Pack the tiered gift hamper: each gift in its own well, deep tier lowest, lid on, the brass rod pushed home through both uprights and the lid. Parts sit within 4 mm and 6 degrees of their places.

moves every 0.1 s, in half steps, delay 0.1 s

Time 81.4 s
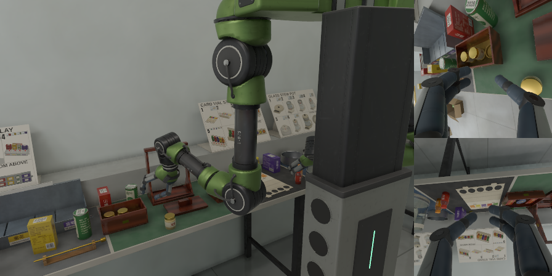C516 R592621542467571562412500453020t500481646i512518647m488518647e675577467 L442626508440579512579557524042t500530645i512471646m488471646e524596441

L570530495514436444500
L563536495509438440500
L551542496501440438500
L537546496496442439500
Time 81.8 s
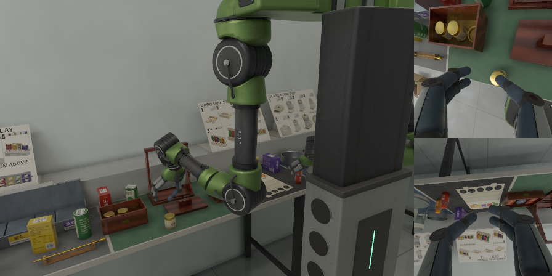C516 R593621542467571562412500453020t500481646i512518647m488518647e675577467 L453632507464593502579529554043t500531646i512471646m488471646e522596442

L523544498494450446500
L513538498492458454500
L506526498494474470500
hold
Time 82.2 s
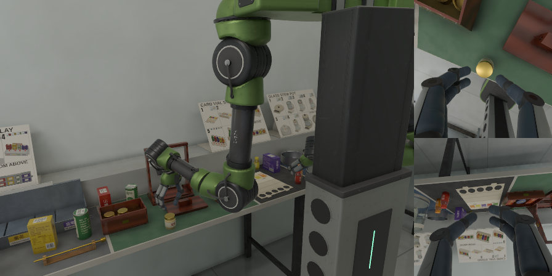C516 R592621543467571562412500453020t500481646i512518647m488518647e675577467 L457638507491599493568512572043t500531646i512471646m488471646e517595446

hold
hold
hold
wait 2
L499500498
